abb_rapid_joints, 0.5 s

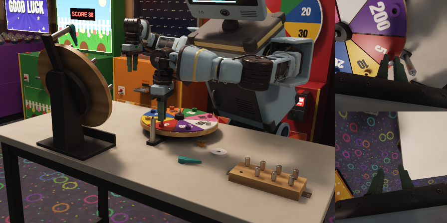R joints 144 99 -91 131 -77 110 -74, 301 -445 1005, 0 0 -100, 94 33 0, 34. L joints 118 18 -85 87 89 -94 8, 532 54 927, 0 0 -100, 87 49 0, 13. Torso joints 382. Base. Camera 1312 956 1304, -64 -71 -29, -75 66 3
T_ROB_R: MoveAbsJ [143.5,98.8,-91.2,131.5,-76.9,109.6,-74.3], vmax, fine, tool0;
T_ROB_R: g_MoveTo 33.9;
T_ROB_L: MoveAbsJ [118.3,18.4,-85.3,87.0,89.5,-94.4,8.2], vmax, fine, tool0;
T_ROB_L: g_MoveTo 12.6;
Set_torso [381.7];
Set_base [0.0,0.0,0.0];

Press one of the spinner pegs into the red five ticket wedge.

T_ROB_R: MoveAbsJ [143.5,98.6,-91.2,131.3,-76.9,109.6,-74.2], vmax, fine, tool0;
T_ROB_L: MoveAbsJ [116.5,18.4,-86.2,87.0,87.8,-93.0,8.0], vmax, fine, tool0;
T_ROB_L: g_MoveTo 0.0;
Set_base [0.1,-0.2,0.0];
